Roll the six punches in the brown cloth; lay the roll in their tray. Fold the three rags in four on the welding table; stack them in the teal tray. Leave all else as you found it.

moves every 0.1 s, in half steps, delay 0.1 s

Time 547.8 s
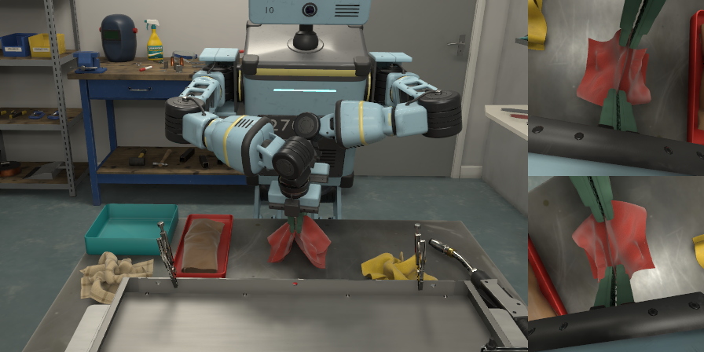C521 R521641535508594534598500479004e455584562 L525641555491592463403499522002e604577557

R510460497498494501500 L506462503502492499500e503470501
R512464496500492500500 L508466503502492499500
R516472496500492500500 L510472502502492499500
R525476496500490500500 L516476501500490500500
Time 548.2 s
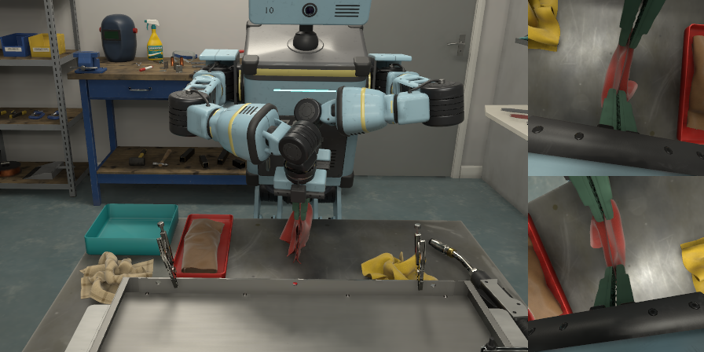C521 R523633535506594535599500484004e458580561 L526633555493593463401499517002e605572557

R529478496498488501500 L523480501500488500500
R535482498498488501500 L526482502503488501500
R535484498498488501500 L526484502503488501500
R529488496500490500500 L521490501500490500500
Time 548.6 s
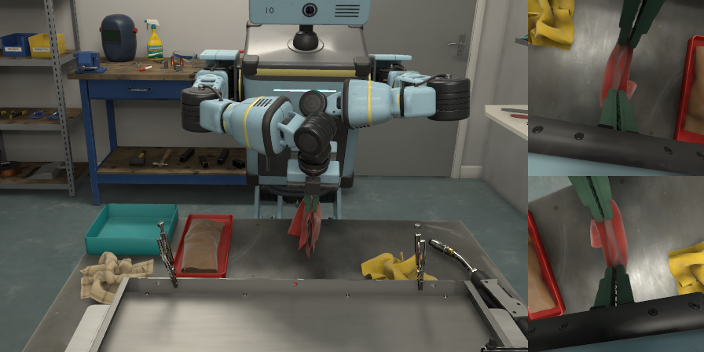C521 R529628535503594535600500492004e465577561 L531628555496593463400499509002e608569558

R521492496500492500500 L516494501500492500500
R511498499
L504500503502498499500
hold
